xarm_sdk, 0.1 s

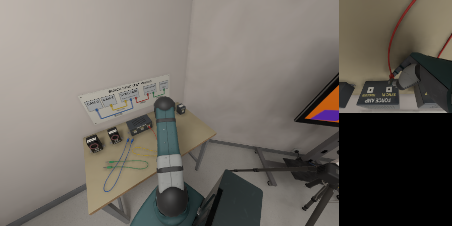R 456 -467 42, 46 -88 -11, 25 25 -94, 2, tips 15 34 124, 16 58 126, 7 45 63. Base. Head -53 39. Camera -9 105 817, 46 -62 -63, -80 -60 0
arm.set_servo_cartesian([456.2, -466.5, 42.0, -96.7, 19.5, -154.7])
arm.set_gripper_position(20)
arm.move_thumb(15.0, 34.3, 124.2)
arm.move_index(15.7, 58.3, 125.9)
arm.move_middle(6.8, 44.6, 63.1)
base.move(0.0, 0.0, 0.0)
head.move(-53.0, 39.4)

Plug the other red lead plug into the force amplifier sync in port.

arm.set_servo_cartesian([456.2, -466.4, 41.9, -96.7, 19.6, -154.8])
arm.set_gripper_position(0)
arm.move_thumb(15.2, 41.6, 122.0)
arm.move_index(16.9, 49.6, 123.4)
arm.move_middle(6.7, 44.1, 63.7)
